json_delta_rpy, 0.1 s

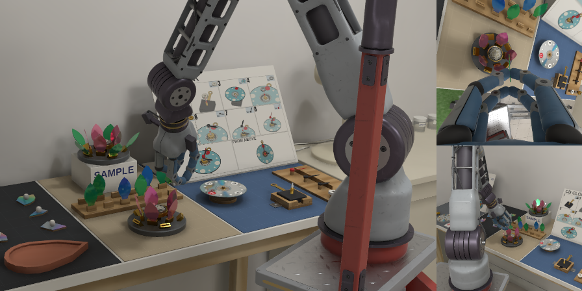R 708 1 966, 23 -39 -89, -8 -92 38, 0, tips 18 -4 146, 18 7 146, -18 4 146, -18 -6 145. Base. Camera -248 1167 1516, 56 -77 -30, -80 -60 4

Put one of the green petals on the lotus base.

{"arm": {"position": {"x": -6.4, "y": 6.8, "z": -6.3}, "rotation": {"roll": -4.8, "pitch": 2.8, "yaw": 5.3}}}
